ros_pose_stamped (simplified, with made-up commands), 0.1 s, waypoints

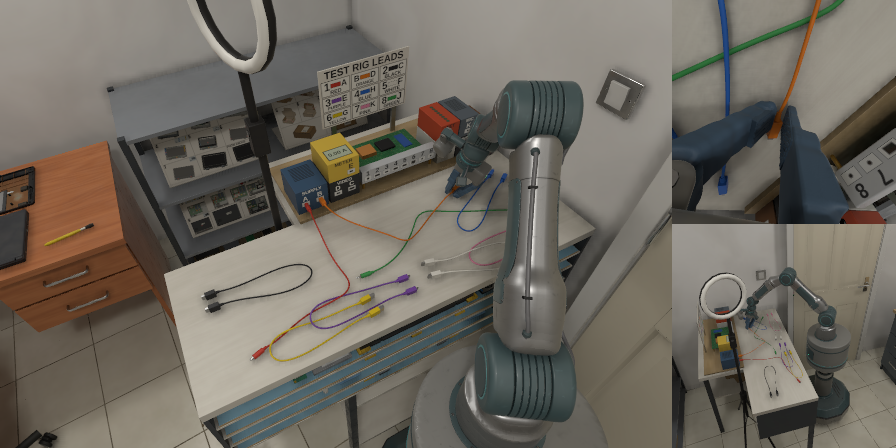R 593 -327 13, 29 3 -96, 88 39 28, 12. Base. Camera -100 351 873, 63 -27 -73, -45 -89 -6
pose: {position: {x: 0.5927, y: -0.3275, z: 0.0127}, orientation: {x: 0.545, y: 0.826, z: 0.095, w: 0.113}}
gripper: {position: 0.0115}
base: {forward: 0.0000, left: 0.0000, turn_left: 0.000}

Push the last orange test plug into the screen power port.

pose: {position: {x: 0.5885, y: -0.3286, z: 0.0053}, orientation: {x: 0.544, y: 0.827, z: 0.089, w: 0.109}}
gripper: {position: 0.0106}
